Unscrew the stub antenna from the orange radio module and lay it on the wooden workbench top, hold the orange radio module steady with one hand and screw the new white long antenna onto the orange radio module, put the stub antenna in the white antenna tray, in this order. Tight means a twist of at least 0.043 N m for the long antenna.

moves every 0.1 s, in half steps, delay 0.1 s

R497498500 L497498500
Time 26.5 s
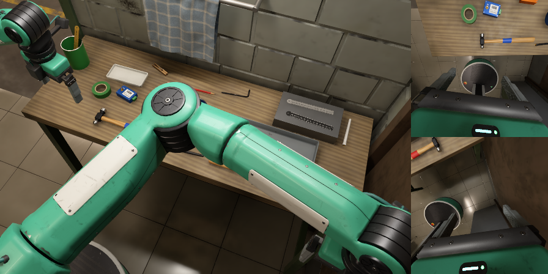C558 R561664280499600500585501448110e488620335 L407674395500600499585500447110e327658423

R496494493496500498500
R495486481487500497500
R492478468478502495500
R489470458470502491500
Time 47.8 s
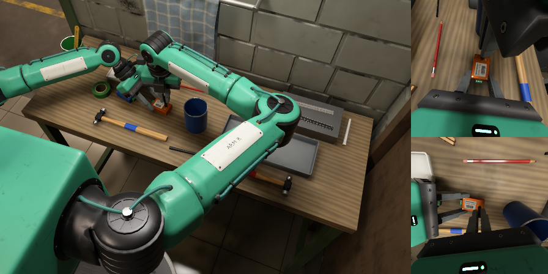C558 R468713419499600500600501500007e540655358 L461724423560573468454499411039e341691407

R500498500500388500500
R500498497500390500500e499482506
R500498497500390500500
R500496500500388500500
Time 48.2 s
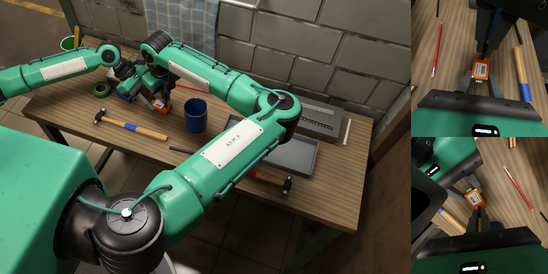C558 R468713419499600500567501574007e540652359 L461724423560573468454499411039e341691407

R500496500500388500500
R500498500502390499500e497486505
R500498500502390499500
R500498500500388500500
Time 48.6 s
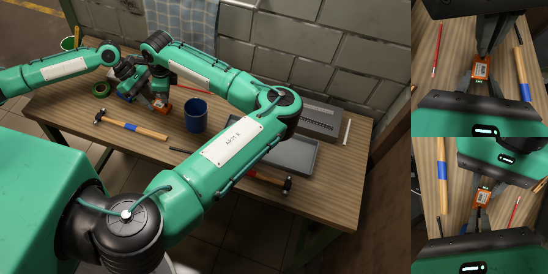C558 R468713419499600500490500599007e540649359 L461724424560574468454499411039e341691407

R500498500501388502500
R502498499501388502500e498486504
R502498499502390499500
R500496500502390499500
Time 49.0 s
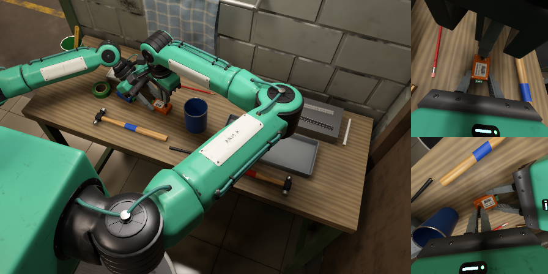C558 R468713419499600499419500559007e540647359 L461724424560574469454499411039e341691407

R500496500500388500500
R500498500501388502500e497494503
R500498500501390502500
R500498500501396502500
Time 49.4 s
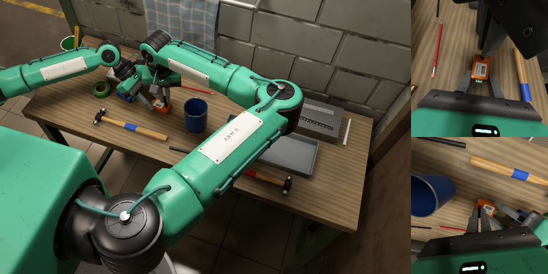C558 R468713419499600499402499480007e540645360 L461724424560574468454499411039e341691407

R500498500502434499500
hold
hold
hold
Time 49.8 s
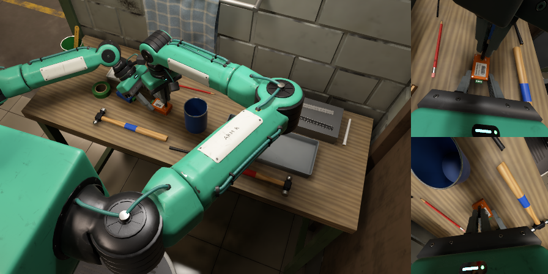C558 R468713419500600500424500435007e540645360 L461724424560574469454499411039e341690407

R500498500500500500514
R500498500500500500509
hold
hold
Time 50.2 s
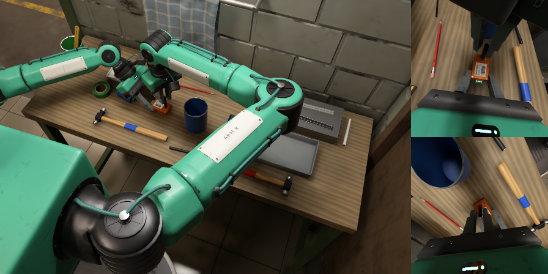C558 R468713419500600499424499435016e540645360 L461724423560574468453500411039e341690407

R500498497500526500500e498500501
R500498497502570499500
R499498498502600499500e500506500
R497498497500610500500
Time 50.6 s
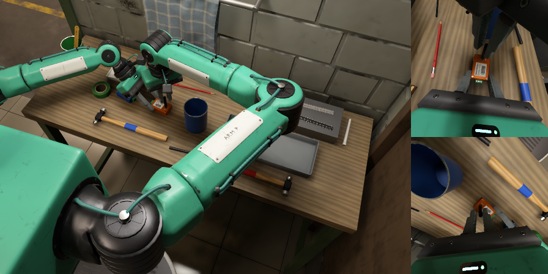C558 R468713419500600500403500474016e540645360 L461724423560574468454500411039e341691407

R499498498500610500500
R499498498500610500500e498504501
R500500497499612498500
R499498498500612497500
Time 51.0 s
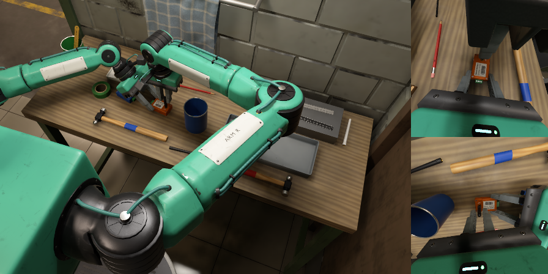C558 R468713419499600500411499545016e540646360 L461724423560574468454500411039e341691407

R499498498502610499500
R499498496500610500500
R500498497500610500500e497512500
R499498498499610498500
